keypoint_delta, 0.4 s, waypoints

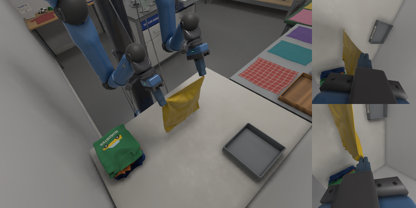R -54 500 399, 33 85 -41, 53 -53 -67, 2. L 139 497 549, 21 84 -50, 60 -51 -62, 1. Base. Camera 796, -13 78 61, 99 16 0

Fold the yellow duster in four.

R500501500503497497498502503 L500500500497502503503498497 B500500500
